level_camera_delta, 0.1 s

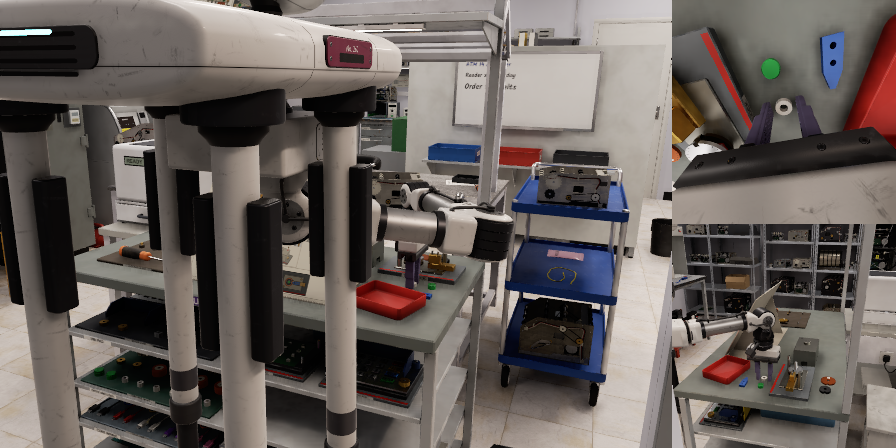R 199 502 1365, 0 100 0, -42 0 -91, 33. Base. Camera 514, 0 25 97, 100 -1 0

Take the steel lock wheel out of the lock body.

R500486500500500500501
